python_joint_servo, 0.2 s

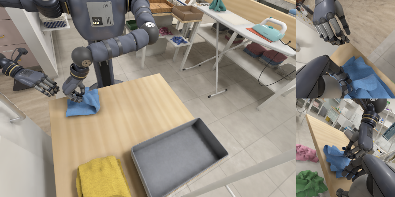R joints 51 104 -86 123 164 -26 -99, 358 -324 855, 20 32 -93, 60 71 37, 28, tips 15 25 124, 21 69 125, 4 68 125, -12 69 121, -28 71 109. L joints 84 -10 -92 71 91 -63 -21, 443 -211 860, 8 21 -97, 16 96 22, 0, tips 15 -38 124, 21 -51 126, 5 -50 126, -12 -47 122, -28 -49 109. Torso joints 627. Base. Camera 929 -160 1389, -52 36 -77, 44 89 12
right.servo_j([0.897, 1.822, -1.497, 2.147, 2.861, -0.450, -1.720])
right.gripper.move(0.028)
right.move_thumb(0.015, 0.025, 0.124)
right.move_index(0.021, 0.069, 0.125)
right.move_middle(0.004, 0.068, 0.125)
right.move_ring(-0.012, 0.069, 0.121)
right.move_little(-0.028, 0.071, 0.109)
left.servo_j([1.466, -0.171, -1.614, 1.239, 1.587, -1.100, -0.365])
left.gripper.move(0.000)
left.move_thumb(0.015, -0.038, 0.124)
left.move_index(0.021, -0.051, 0.126)
left.move_middle(0.005, -0.050, 0.126)
left.move_ring(-0.012, -0.047, 0.122)
left.move_little(-0.028, -0.049, 0.109)
torso.move(0.627)
base.move(0.000, 0.000, 0.000)

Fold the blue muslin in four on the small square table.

right.servo_j([0.908, 1.888, -1.519, 2.162, 2.878, -0.463, -1.732])
right.move_ring(-0.013, 0.068, 0.121)
left.servo_j([1.448, -0.225, -1.639, 1.183, 1.554, -1.085, -0.363])
left.move_thumb(0.020, -0.078, 0.101)
left.move_index(0.019, -0.029, 0.113)
left.move_middle(0.005, -0.037, 0.119)
left.move_ring(-0.012, -0.047, 0.121)
left.move_little(-0.027, -0.050, 0.109)
